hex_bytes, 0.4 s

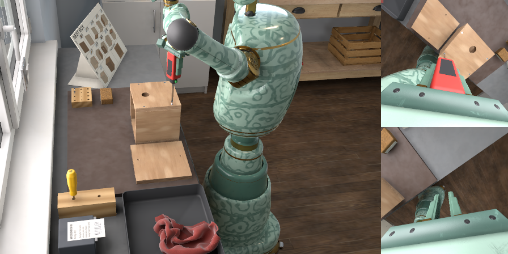R -47 928 2013, -3 100 -1, 17 2 99, 20. L -11 853 1511, -2 100 -2, -64 0 77, 42. Base. Camera 1215, 3 59 80, 100 -6 0

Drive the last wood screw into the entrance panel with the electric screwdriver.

800800800800800800D0580680681C80B7EC7EFB5F800800800
